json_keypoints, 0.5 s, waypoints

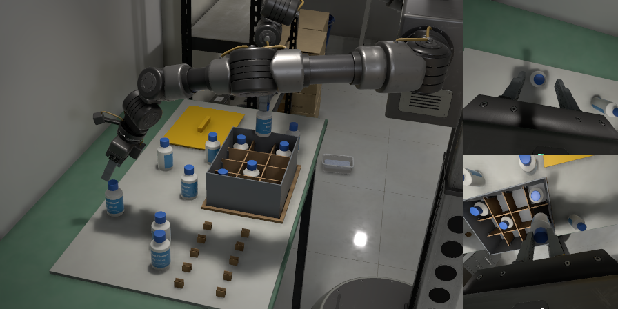R 462 80 1068, 0 0 -100, 2 -100 0, 26. L 779 410 989, 45 0 -89, 1 -100 0, 60. Base. Camera 140 1561 1824, 23 -82 -52, -96 -28 2
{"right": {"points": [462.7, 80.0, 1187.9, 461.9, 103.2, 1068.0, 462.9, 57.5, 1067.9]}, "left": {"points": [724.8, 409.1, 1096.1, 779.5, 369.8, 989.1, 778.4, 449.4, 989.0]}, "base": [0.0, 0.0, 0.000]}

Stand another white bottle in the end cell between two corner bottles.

{"right": {"points": [464.0, 79.1, 1173.7, 463.3, 97.8, 1053.8, 464.1, 61.1, 1053.6]}, "left": {"points": [725.3, 408.9, 1089.5, 779.9, 375.2, 982.5, 778.9, 443.8, 982.4]}}
